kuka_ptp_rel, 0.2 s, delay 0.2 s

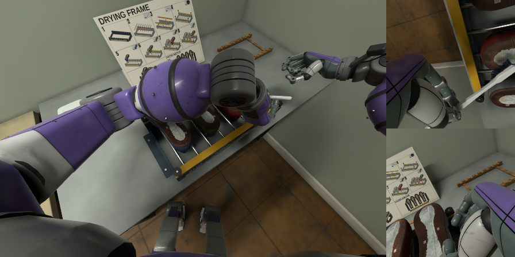R joints 52 53 -21 79 107 -62 7, 544 -262 193, -13 81 -57, 99 12 -5, 13, tips 17 27 107, 17 67 108, 6 44 74, -10 40 66. L joints 74 11 -69 121 41 -79 -111, 402 -170 226, 73 -63 -27, 49 20 85, 0, tips 16 -37 124, 20 -52 125, 5 -51 125, -12 -50 120. Torso joints 468. Base. Head 6 63. Camera 132 6 535, 45 5 -89, 10 -100 0

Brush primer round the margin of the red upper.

R: PTP_REL {A1 -0.03, A2 -0.07, A3 -0.07, A4 -0.06, A5 -0.06, A6 0.04, A7 -0.02}
L: PTP_REL {A1 -0.37, A2 4.50, A3 3.08, A4 -2.87, A5 4.88, A6 3.31, A7 -6.79}
